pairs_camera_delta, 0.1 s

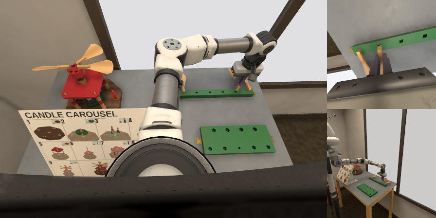R 358 -125 757, 0 49 87, -100 3 -1, 9. Base. Head -2 60. Camera 658, 0 -50 -87

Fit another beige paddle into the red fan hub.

position x=-18 y=-6 z=-26 rotation rx=+0.0 ry=-0.1 rz=+0.1 grip=-9 | base forward=+0 left=+0 turn_left=+0.0
